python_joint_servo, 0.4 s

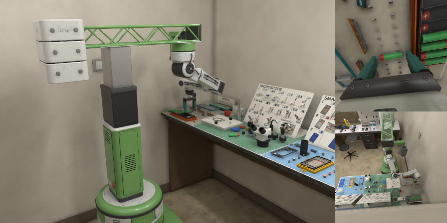R joints -7 63 -93 98 63 -91 13, 667 420 34, 0 0 -100, -100 -2 0, 79. Torso joints 399. Base. Camera -643 -1448 671, 49 83 -28, 86 -51 -3
arm.servo_j([-0.116, 1.104, -1.617, 1.703, 1.098, -1.587, 0.231])
arm.gripper.move(0.079)
torso.move(0.399)
base.move(0.000, 0.000, 0.000)

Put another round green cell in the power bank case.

arm.servo_j([-0.117, 1.091, -1.626, 1.689, 1.084, -1.574, 0.223])
